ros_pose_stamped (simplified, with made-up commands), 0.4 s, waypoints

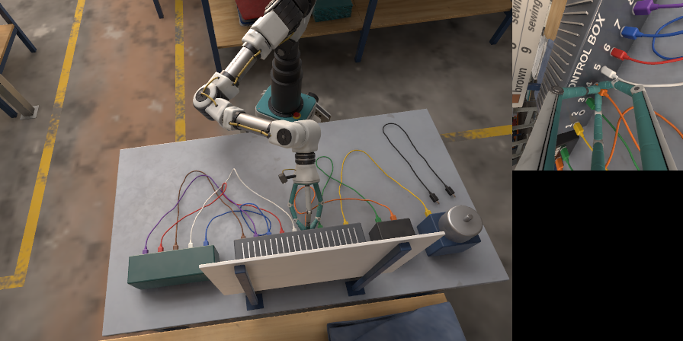R 437 -778 63, 39 -67 -63, -31 55 -77, 3, tips 0 0 195, 9 2 198, -12 8 199. Base. Camera 506 -1121 1039, -27 40 -87, 88 47 -6
pose: {position: {x: 0.4370, y: -0.7778, z: 0.0630}, orientation: {x: -0.232, y: 0.873, z: -0.414, w: 0.112}}
gripper: {position: 0.0032}
thumb: {thumb_x: 0.0000, thumb_y: -0.0002, thumb_z: 0.1950}
index: {index_x: 0.0092, index_y: 0.0025, index_z: 0.1985}
middle: {middle_x: -0.0115, middle_y: 0.0084, middle_z: 0.1992}
base: {forward: 0.0000, left: 0.0000, turn_left: 0.000}

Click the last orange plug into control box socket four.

pose: {position: {x: 0.4425, y: -0.7839, z: 0.0610}, orientation: {x: -0.232, y: 0.872, z: -0.416, w: 0.115}}
gripper: {position: 0.0366}
thumb: {thumb_x: 0.0000, thumb_y: 0.0151, thumb_z: 0.1882}
index: {index_x: -0.0278, index_y: -0.0143, index_z: 0.1785}
middle: {middle_x: 0.0235, middle_y: -0.0136, middle_z: 0.1802}
